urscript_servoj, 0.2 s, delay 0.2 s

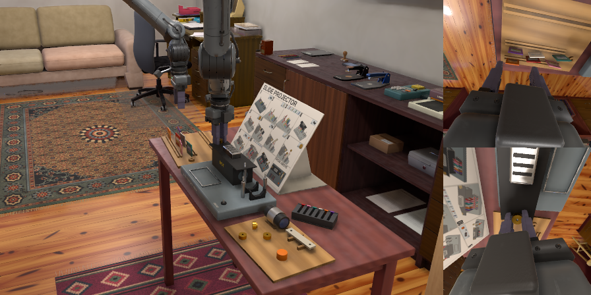R joints 3 -4 -56 66 0 -71 141, 261 80 121, 0 0 -100, -100 -10 0, 22. L joints 8 63 -56 94 -45 -30 82, 267 398 171, 0 0 -100, -27 -96 0, 59. Torso joints 728. Base. Camera -540 -1175 718, 50 77 -39, 84 -54 1
servoj([0.0558, -0.0760, -0.9788, 1.1465, -0.0063, -1.2435, 2.4577]) # right
rq_move(197) # right
servoj([0.1428, 1.0909, -0.9688, 1.6398, -0.7912, -0.5228, 1.4253]) # left
rq_move(94) # left
set_torso([0.728])
set_base([0.000, 0.000, 0.0000])

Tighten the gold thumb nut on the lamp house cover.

servoj([0.0592, -0.0708, -0.9807, 1.1489, -0.0269, -1.2442, 2.4290]) # right
rq_move(156) # right
